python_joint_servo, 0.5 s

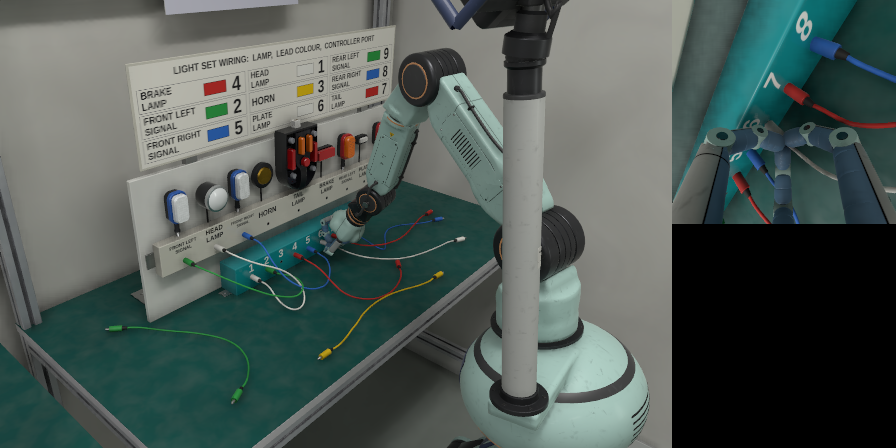R joints 15 35 116 162 20 9, 550 -135 36, 62 -9 -78, -78 3 -63, 2, tips 0 -8 129, 8 3 133, -9 4 133. Torso joints 254. Base. Camera -292 937 774, 54 -71 -44, -79 -62 2
arm.servo_j([0.257, 0.612, 2.029, 2.830, 0.344, 0.150])
arm.gripper.move(0.002)
arm.move_thumb(0.000, -0.008, 0.129)
arm.move_index(0.008, 0.003, 0.133)
arm.move_middle(-0.009, 0.004, 0.133)
torso.move(0.254)
base.move(0.000, 0.000, 0.000)

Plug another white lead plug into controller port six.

arm.servo_j([0.249, 0.637, 1.966, 2.814, 0.310, 0.176])
arm.gripper.move(0.000)
arm.move_thumb(0.000, -0.006, 0.128)
arm.move_index(-0.004, -0.002, 0.125)
arm.move_middle(0.002, -0.001, 0.125)
